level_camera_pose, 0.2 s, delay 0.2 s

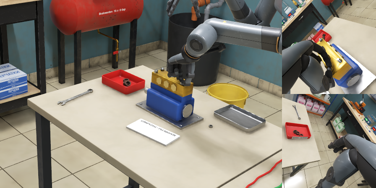R 208 525 1916, 0 100 0, -100 0 3, 96, tips 17 -13 122, 29 106 123, 6 107 125, -18 107 121. L 172 645 1463, 1 100 0, 51 -1 -86, 1, tips 17 -33 107, 25 -58 109, 6 -44 68, -13 -40 60. Base. Camera 787, 2 43 90, 100 -5 0
R552631729500600500400500503096t500500500i500500500m500500500r500500500 L543661616501600500551499414001t500500500i500500500m500500500r500500500 B500500500

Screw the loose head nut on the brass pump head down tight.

L543661616501600500489500401003t500502500i500499500m500500502r500500501
